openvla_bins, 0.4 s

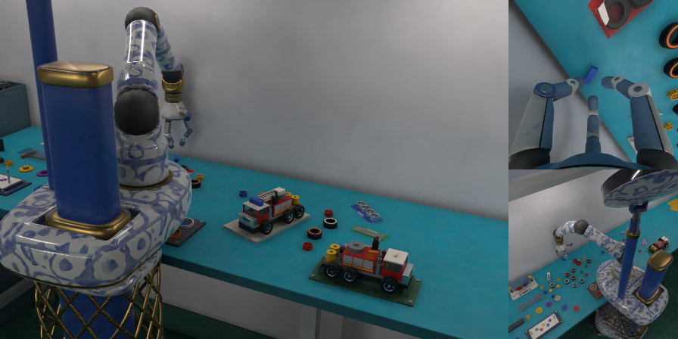R -276 -95 1993, -2 93 37, -99 3 -14, 30, tips 0 -23 147, 20 12 147, -20 11 147. Base. Camera 757, 2 -92 -39

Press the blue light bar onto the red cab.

125 145 138 128 127 128 53 128 128 128 128 128 128 128 128 128 128 128 128
